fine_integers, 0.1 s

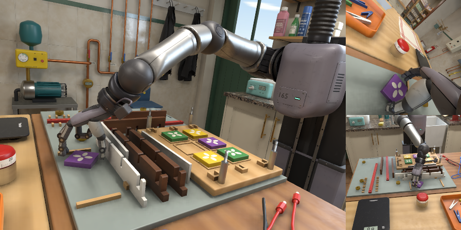R 693 -102 34, 1 -1 -100, 83 -56 1, 67, tips 13 0 104, 20 79 105, 5 80 105, -9 34 55. Base. Camera 802 381 261, -55 -80 -25, -84 54 12
69309,-10160,3416,27583,14707,-12,6716,1305,-42,10424,1988,7897,10529,483,7971,10550,-860,3354,5507,0,0,0

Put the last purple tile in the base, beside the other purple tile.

69273,-10170,2715,27583,14707,-16,6713,1287,-41,10421,1992,7891,10529,488,7979,10550,-860,3355,5498,-24,-20,-1
